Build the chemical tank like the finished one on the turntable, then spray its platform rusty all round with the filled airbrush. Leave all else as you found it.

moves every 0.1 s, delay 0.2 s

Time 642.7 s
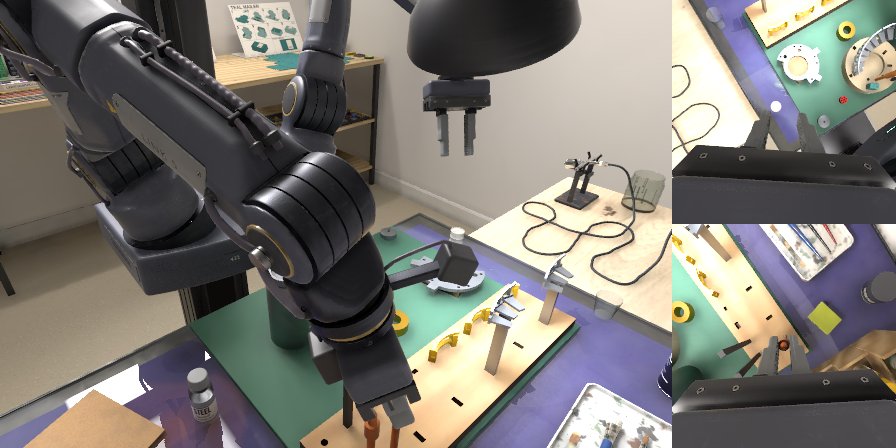C530 R516590316533594506518500402013e438506356 L556574438504591458400500491035e504485512

R499496501
R499492501500500500496
R500489500500500499508
R500489500
R499492500
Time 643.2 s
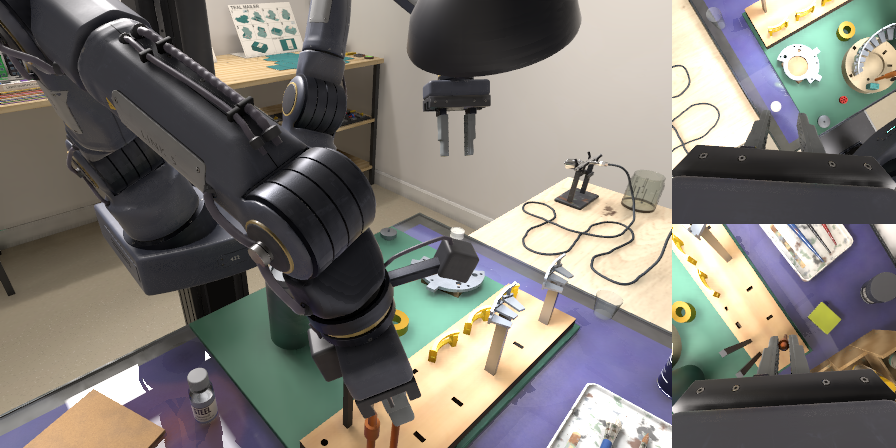C530 R516588316533594506518500402013e437506357 L556574438504591458400500491035e504485512

hold
R499499501
hold
hold
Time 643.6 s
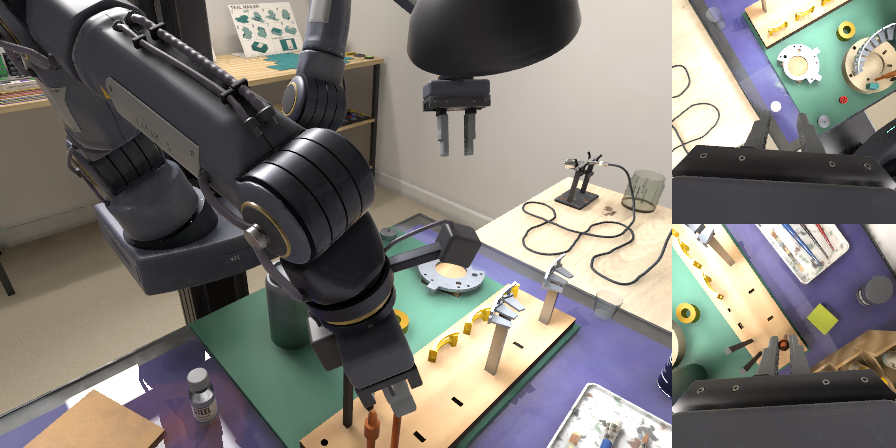C530 R516586316534594506518500402013e437505357 L556574438504591458400500491035e504485512

hold
R499491500
R498481501500501500500
R494466506500503500500
R489455513500505500500
R483446520500508500500
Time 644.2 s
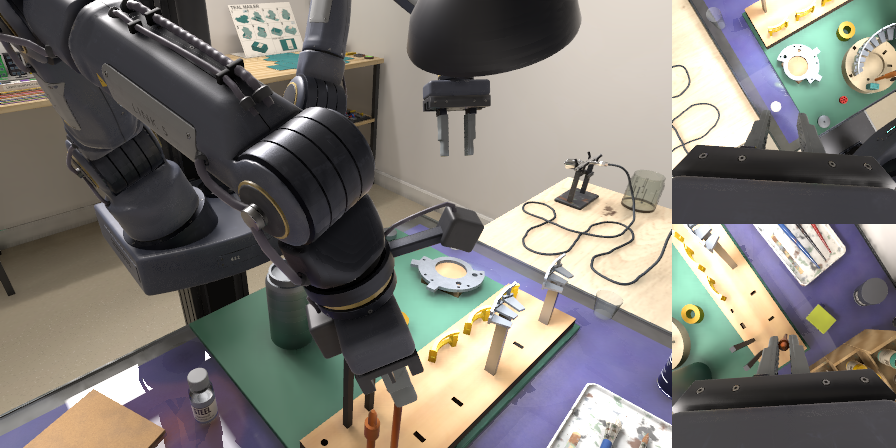C530 R516579317534594506516500401013e435502359 L556574438504591458400500491035e504485512

R479445526500510501500
R477448532500512501500
R477457537501513500500
R478479546501515500500
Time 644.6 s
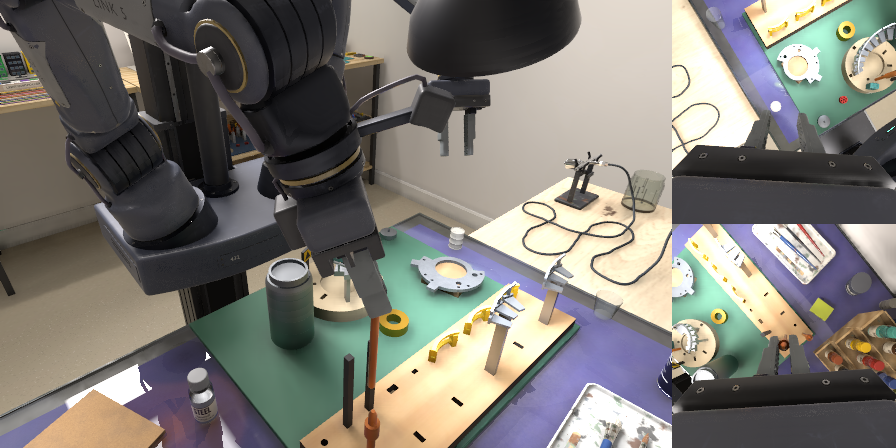C530 R508558326534594501503499400013e425491371 L556574438504591458400500491035e504485512

R480503553500516500500
R485517560500517501500
R490518560500517500500
R495515563501516500500
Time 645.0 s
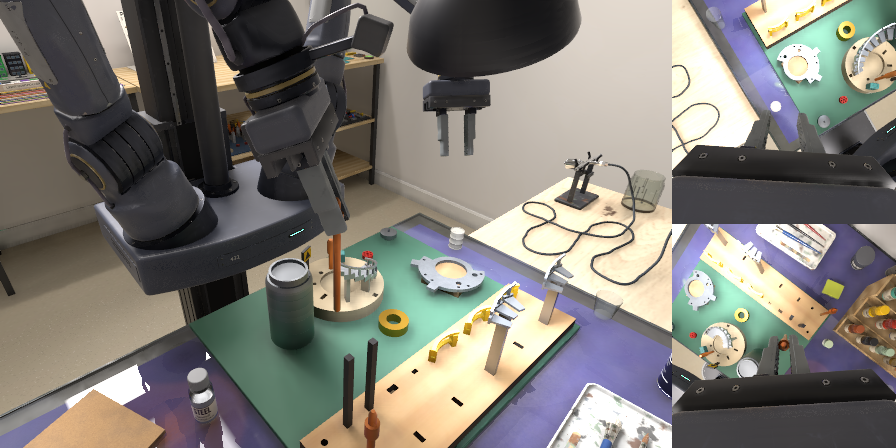C530 R500555347534594493481499402013e412483385 L556574438504591458400500491035e504485512

R497510563501515500500
R501508564501515500500
R505510564501515500500
R508515563501514500500
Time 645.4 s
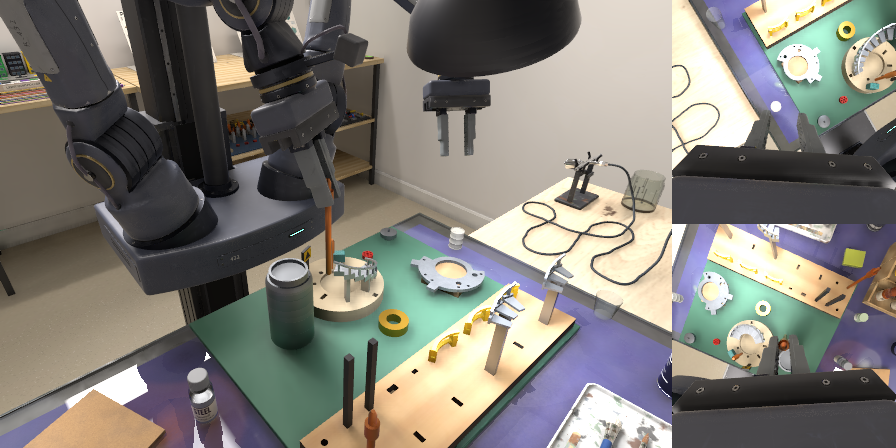C530 R499561372531594486460500408013e407481392 L556574438504591458400500491035e504485512

R509519558501512500500
R509523555500511500500e531497516
R508526545500509500500e532498518
R505529529501506500500
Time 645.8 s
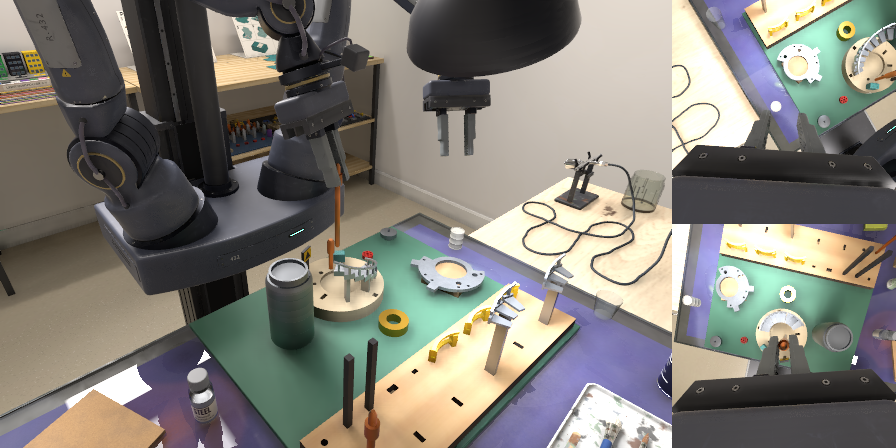C530 R503568397528594481444500417013e416479397 L556574438504591458400500491035e504485512

R502531514501503500500
R500527504
R499521501500501500500
R499513500
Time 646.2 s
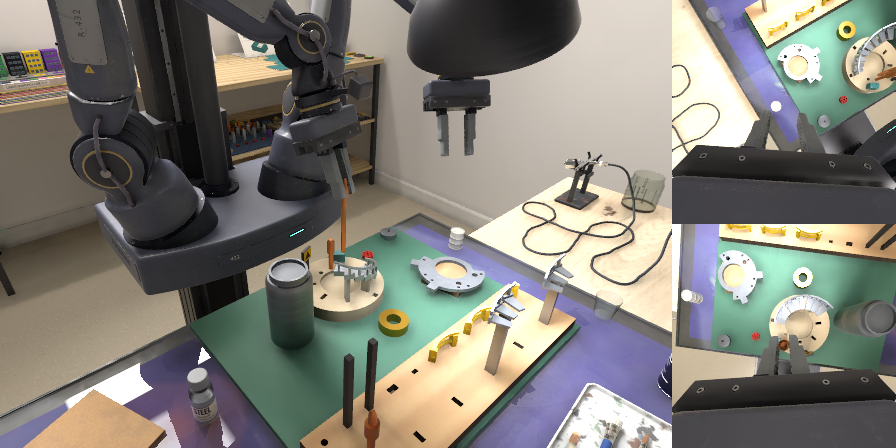C530 R504580405527594479440500420013e427480401 L556574438504591458400500491035e504485512

R499506500
R499502500
hold
hold
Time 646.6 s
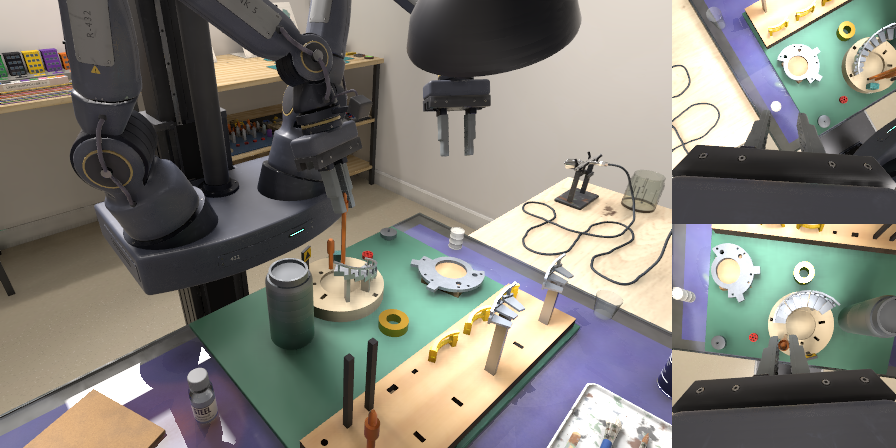C530 R504584405526594479439499421013e429480402 L556574438504591458400500491035e504485512

hold
R498501500
R498502499500500499500
R498503499
R498504500
R499507501
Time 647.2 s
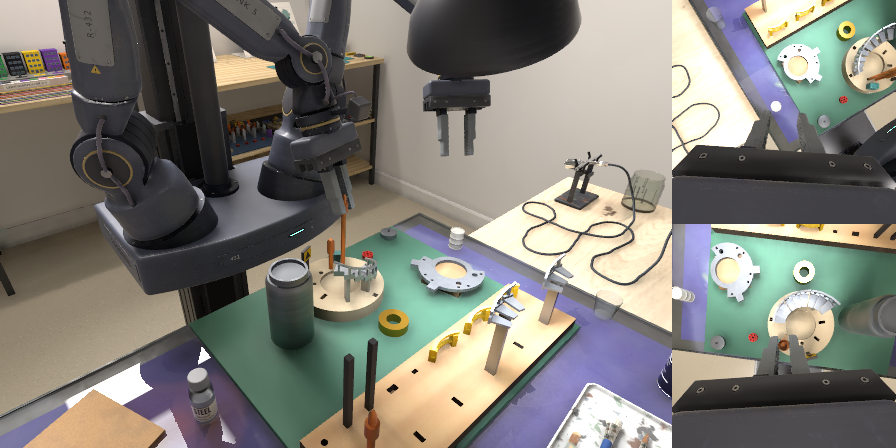C530 R504585405527594479439500420013e429480402 L556574438504591458400500491035e504485512

R499510500
R499511500
R499510500
R499506500
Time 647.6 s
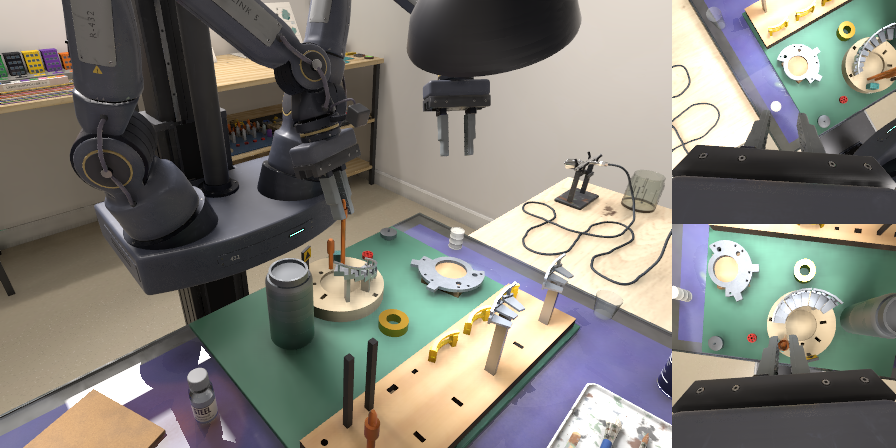C530 R504588405527594479439500421013e432481403 L556574438504591458400500491035e504485512

hold
R498501500
hold
R498501500500500500510
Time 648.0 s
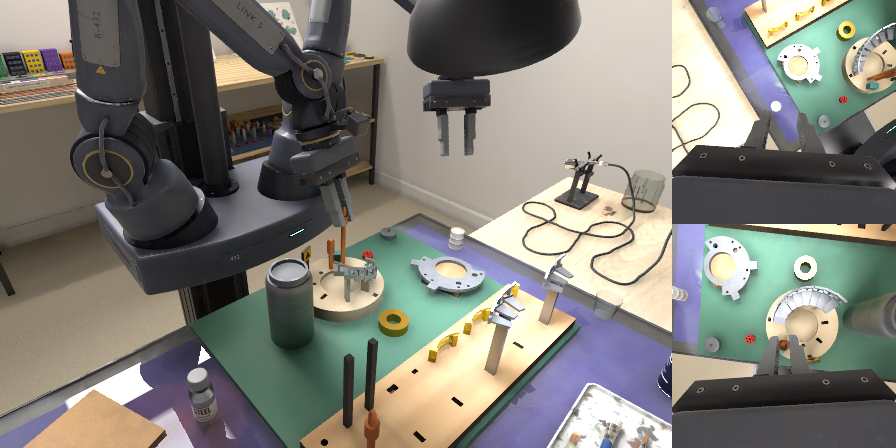C530 R504590405527594479439500421013e433481403 L556574438504591458400500491035e504485512

R499501500500500500508
hold
hold
R499498500
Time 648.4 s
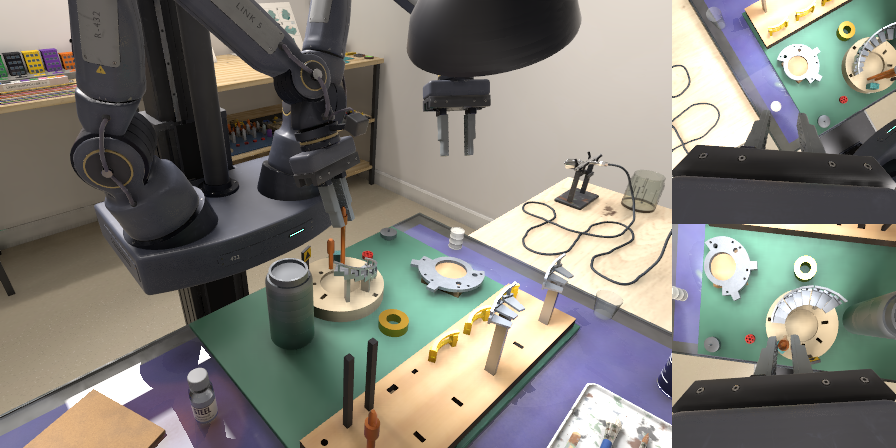C530 R504591405528594479439500420023e433481404 L556574438504591458400500491035e504485512

R499490500
R499481499500499500500
R499466496
R499457489500497500506
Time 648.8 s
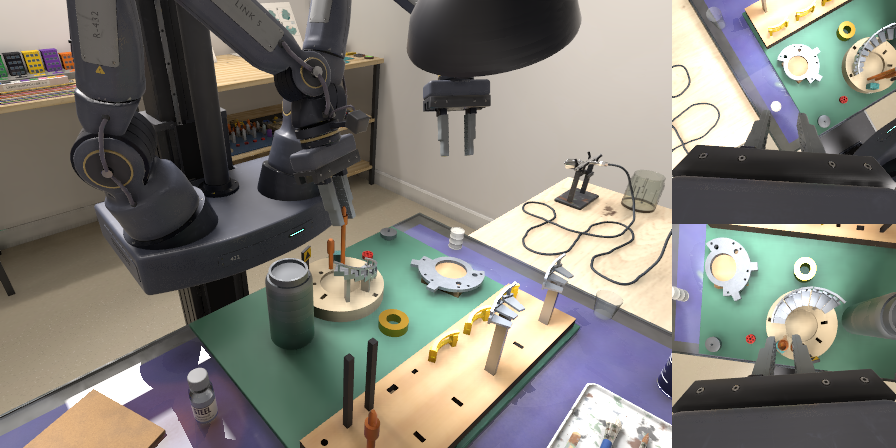C530 R504587405527594479440500420021e431480402 L556574438504591458400500491035e504485512

R500467470500492500500
R502485449500487500500
R503496436500484500500
R503499435500484500500
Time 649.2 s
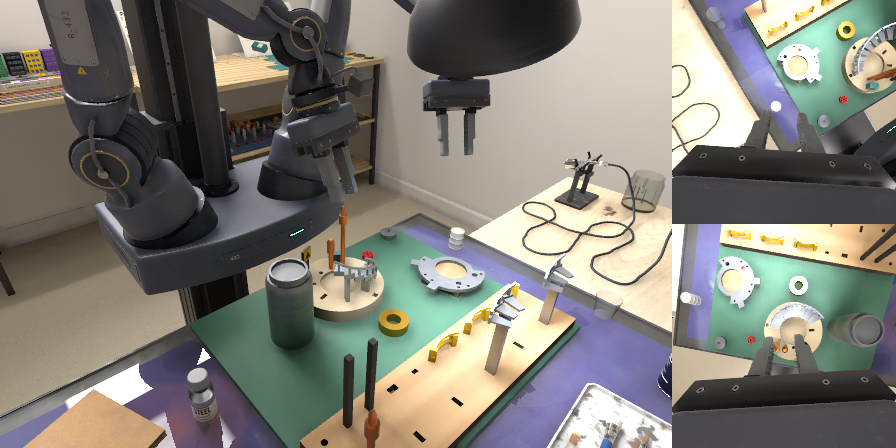C530 R505575393529594482448500414027e420480396 L556574438504590458400500491035e504485512

R503500435500483500500
R503500434499483500500
R502500434499483500500
R502500435499483500500
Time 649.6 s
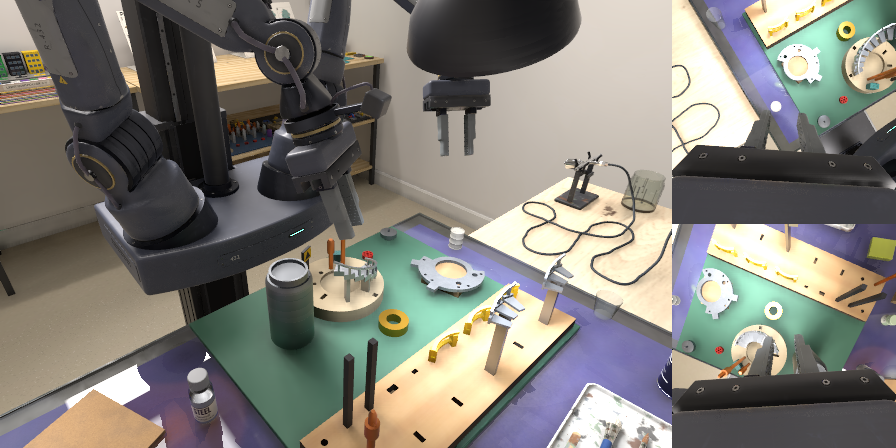C530 R507575366532594490469501405027e419483385 L556574438504590458400500491035e504485512

R502500434500483499500
R502500434499483499500
R502500434499483500500
R502501436499483500500
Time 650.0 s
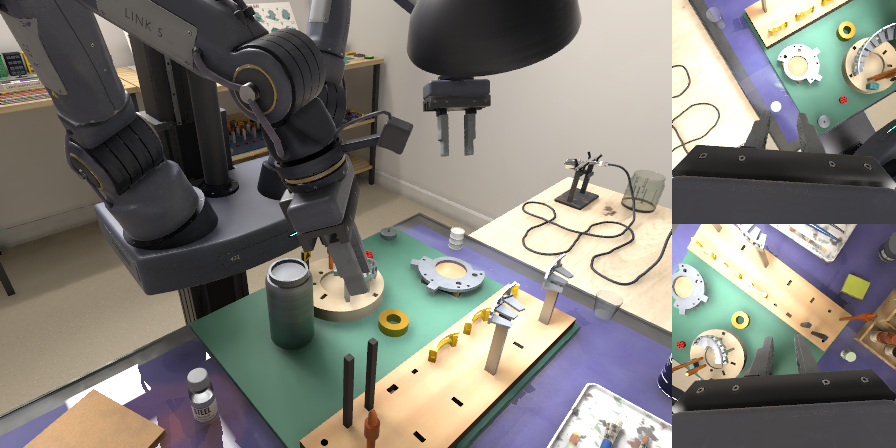C530 R508575339534594498492501400027e422490371 L556574438504591458400500491035e504485512

R502502439500484500500
R502504447499486499500
R501508465499491499500
R500512484499496500500
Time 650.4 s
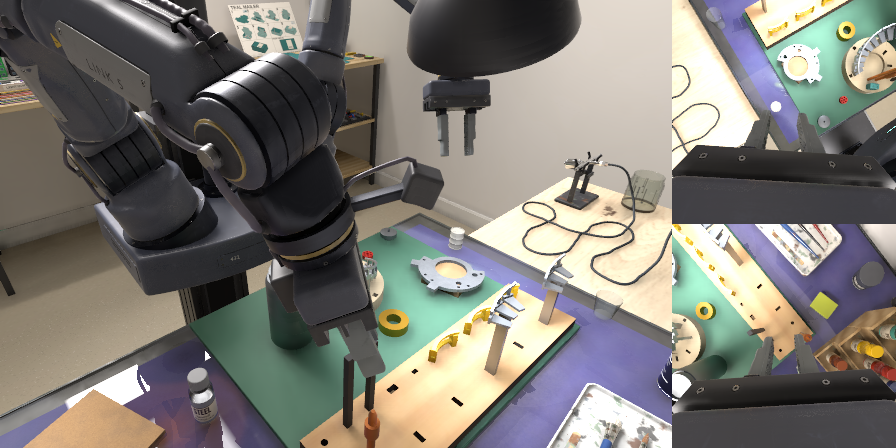C530 R509576315534594506514501401027e428502357 L556574438504591458400500491035e504485512

R500508497
hold
hold
hold
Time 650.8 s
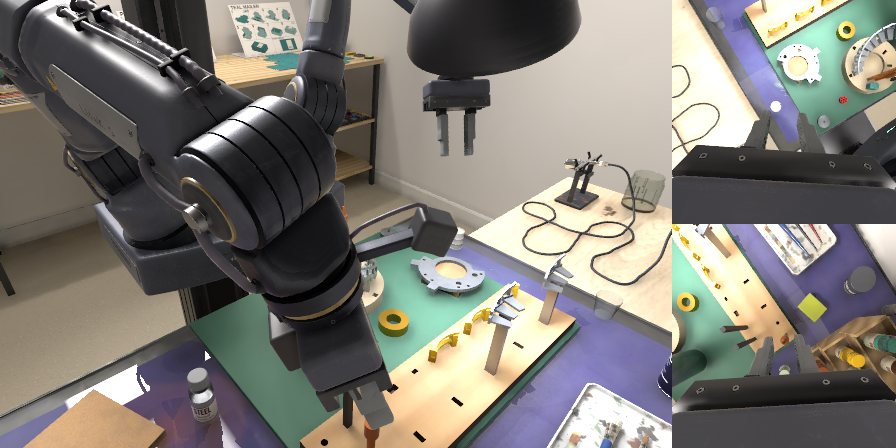C530 R509580310533594506518500402027e430506354 L556574438504591458400500491035e504485512

R499504501
R499510501
R499518500
R499522501
R500521501
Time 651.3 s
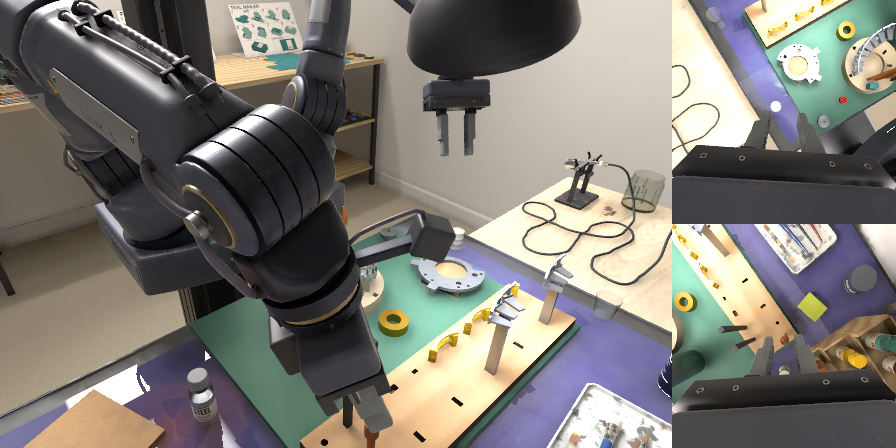C530 R509582310534594506518500402027e430507353 L556574438504591458400500491035e504485512

R500514501
R499507501
hold
hold
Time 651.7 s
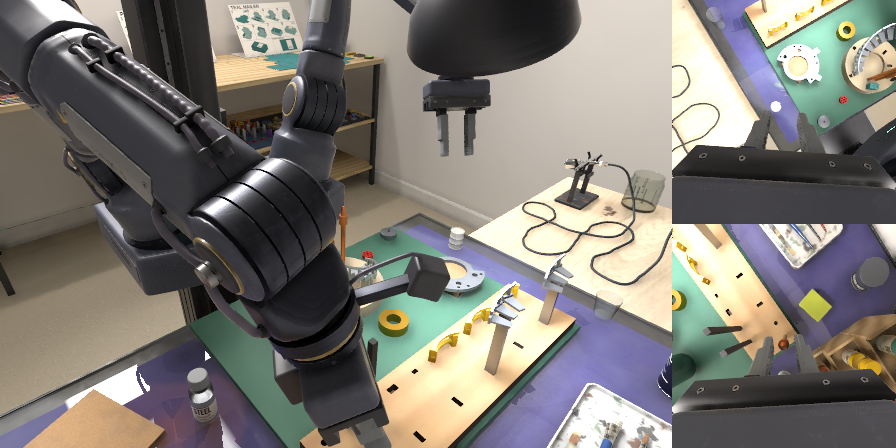C530 R510590311533594506518500402027e431509352 L556574438504591458400500491035e504485512

R499499500500500499485
hold
hold
hold
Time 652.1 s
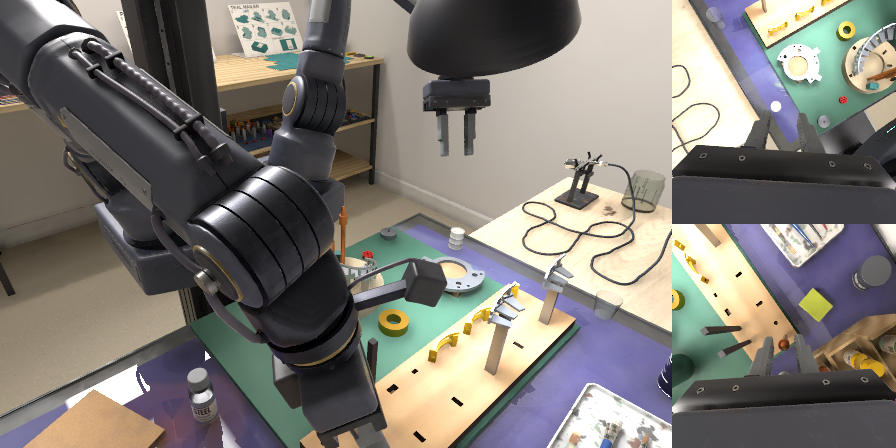C530 R509590310534594506518500402017e430509352 L556574438504591458400500491035e504485512

R500498501
R500495501
R500492500
R499489500
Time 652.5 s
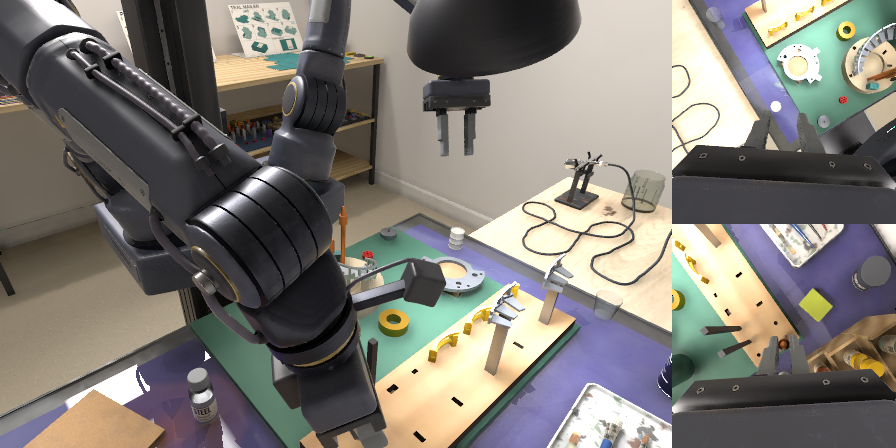C530 R510590311534594506518500402013e431508352 L556574438504591458400500491035e504485512

R499488501
R499492501
hold
hold
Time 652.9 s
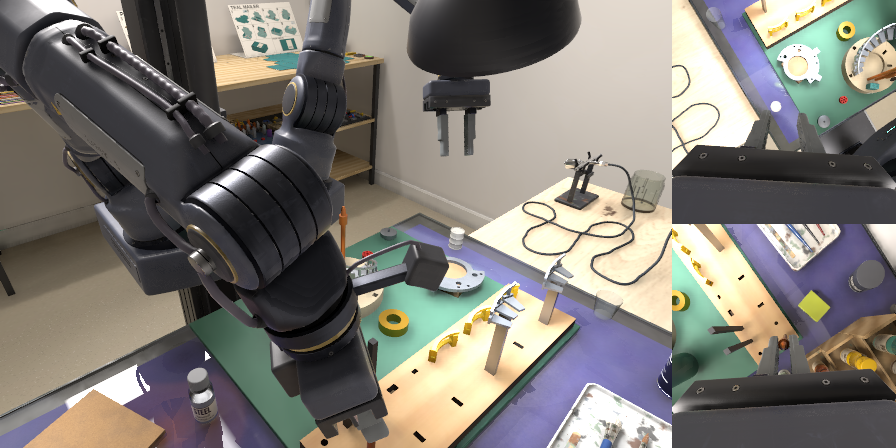C530 R509586311534594506518500402013e430507353 L556574438504591458400500491035e504485512

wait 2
R499492501
R497484504500499500500
R488476514500498500500
R477473526500497500500
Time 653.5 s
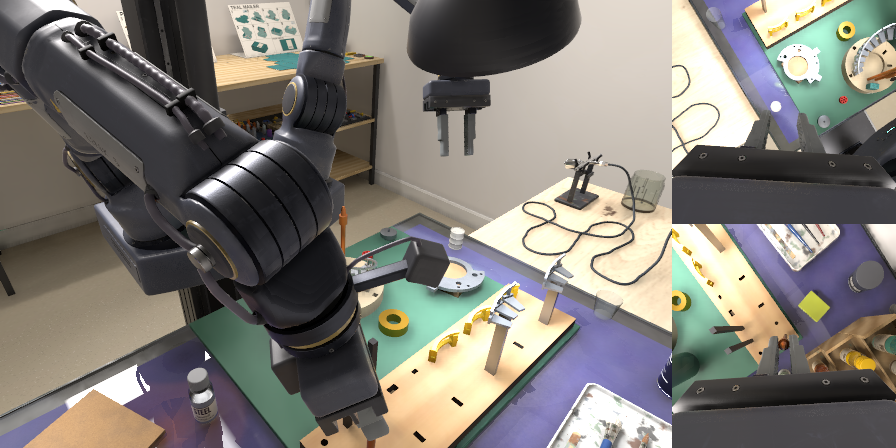C530 R509584311534594506518500402013e429506354 L556574438504591458400500491035e504485512

R470472538500497500500
R469472547500496500500
R472472553500495500500
R477472555500495500500
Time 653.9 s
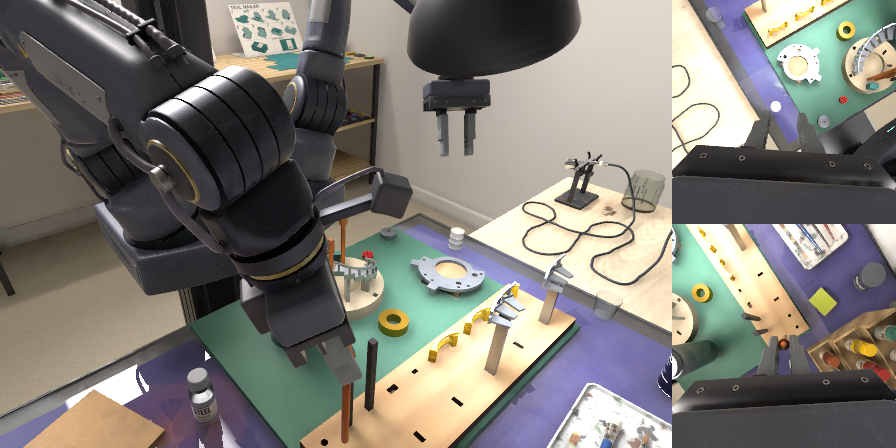C530 R500574322534594507522500402013e417495364 L556574438504591458400500491035e504485512

R483473556501495500500
R487472558501496500500
R491471560501496500500
R494475559501496501500
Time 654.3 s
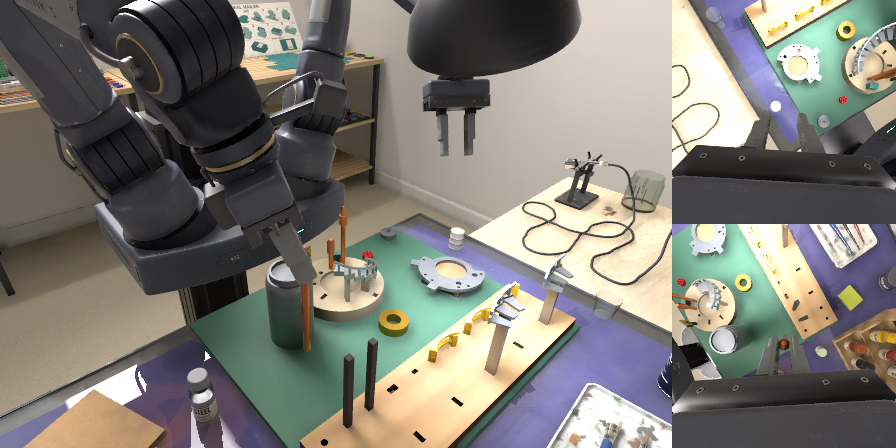C530 R492563344534594509528499404013e405486378 L556574438504591458400500491035e504485512

R498486561500496501500
R501502561500496500500
R504520558501496500500
R506533554501497500500
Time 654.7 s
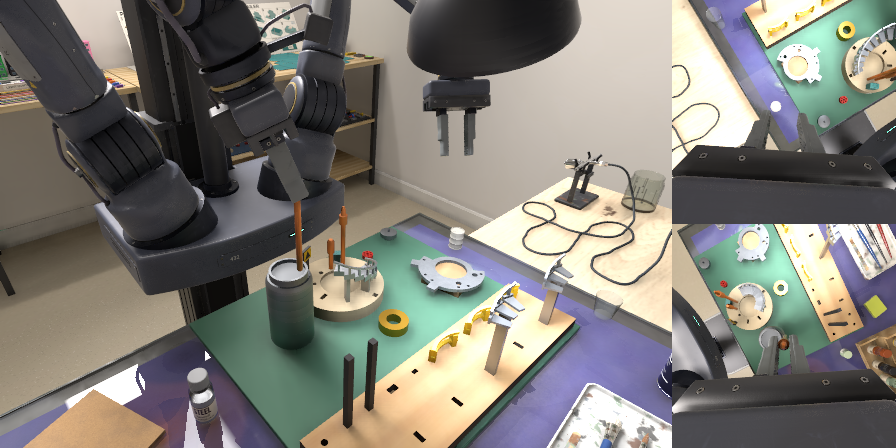C530 R490555368533594511533499406013e398483388 L556574438504591458400500491035e504485512

R507538549500497500500
R507539548
R507538543500498499500
R506535534501498499500
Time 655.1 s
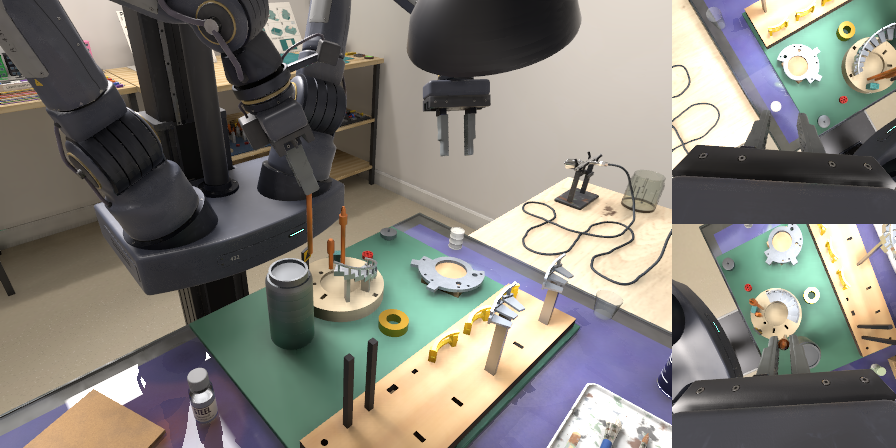C530 R492568389532594512537499407013e403483387 L556574438504591458400500491035e504485512

R503528519
R501521508
R500512502499500500500
R499506500
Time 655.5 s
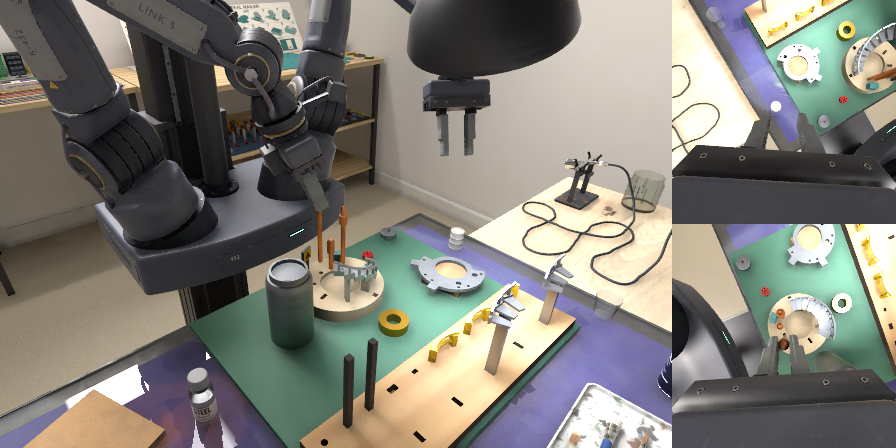C530 R495582401533594514539500408013e411483383 L556574438504591458400500491035e504485512

R499502500
hold
hold
hold
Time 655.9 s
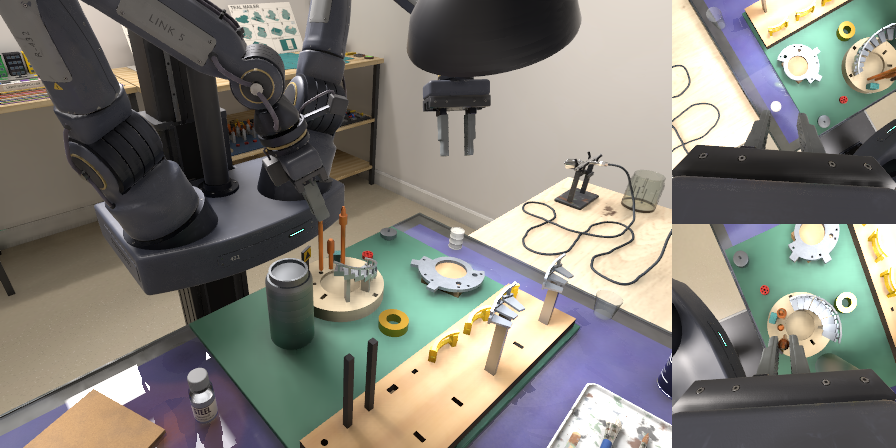C530 R495584401532594513539499408013e413484383 L556574438504591458400500491035e504485512

R499500500
R499502500501500499500
R498503500
R498505500
R499507500
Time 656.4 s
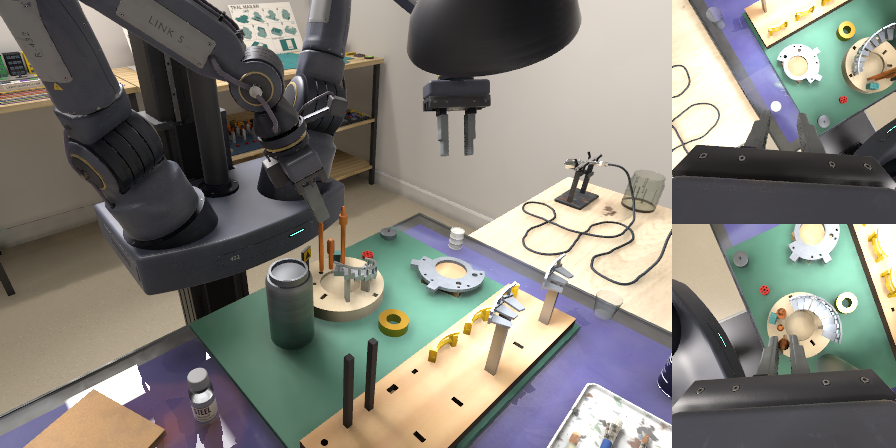C530 R495585401533593514539500408013e413484383 L556574438504591458400500491035e504485512

R499510501
R499511501
R499510500
R499506500
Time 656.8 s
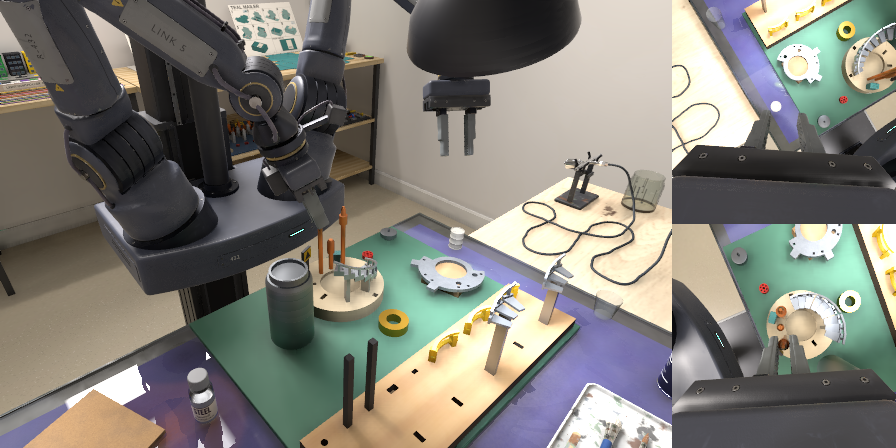C530 R495589401533593514539500408013e416484381 L556574438504591458400500491035e504485512

hold
hold
R499501500500500501508
hold
hold
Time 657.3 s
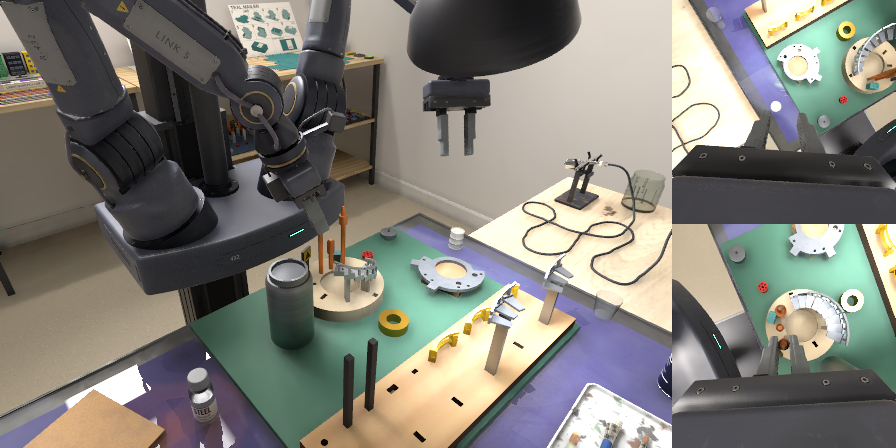C530 R495590401533593514539499408013e417484381 L556574438504591458400500491035e504485512

hold
hold
hold
R499498501 L499499499500500500505
